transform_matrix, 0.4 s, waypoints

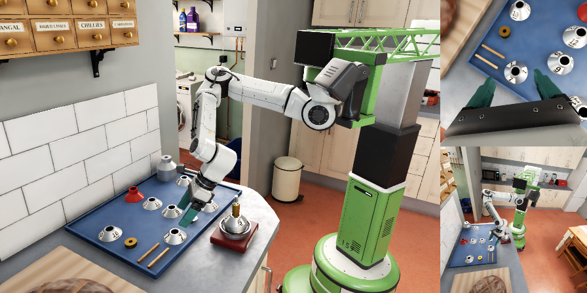R 811 -71 100, 51 -19 -84, -34 -94 1, 83. Base. Camera 1120 691 689, -46 -79 -40, -87 50 1
matrix: 0.791 -0.343 0.507 0.811 -0.284 -0.939 -0.191 -0.071 0.542 0.007 -0.840 0.100; gripper: 0.083
base: 0.000 0.000 0.000

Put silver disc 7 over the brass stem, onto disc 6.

matrix: 0.815 -0.235 0.529 0.843 -0.197 -0.972 -0.128 -0.086 0.545 0.000 -0.839 0.064
